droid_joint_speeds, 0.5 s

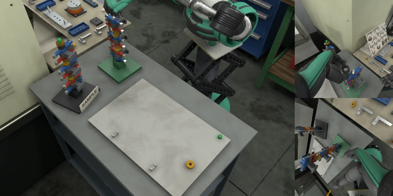R joints 0 77 30 119 122 -81 105, 403 -235 247, -2 99 -17, 40 -15 -90, 96, tips 15 -12 123, 21 106 124, 4 106 125, -13 107 122, -28 104 102. L joints 140 27 -100 89 108 -60 69, 516 -60 375, -6 -47 -88, -99 11 1, 15, tips 15 -26 125, 15 -66 125, 6 -44 64, -10 -42 58, -22 -41 52. Torso joints 229. Base. Camera 918 925 1079, -31 -55 -77, -86 50 -1

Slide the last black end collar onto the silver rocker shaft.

[0.00, 0.00, 0.00, 0.00, 0.00, 0.00, 0.00, 0.00, 0.000, 0.000, 0.000, 0.000, 0.000, 0.000, 0.000, 0.000, 0.000, 0.000, 0.000, 0.000, 0.000, 0.000, 0.000, 0.01, -0.07, 0.01, 0.00, -0.02, 0.01, 0.07, 1.00, 0.000, 0.000, 0.000, 0.000, 0.000, 0.000, 0.000, 0.000, 0.002, 0.000, 0.002, 0.001, 0.000, 0.000, 0.000, 0.000, 0.000, 0.000, 0.000]
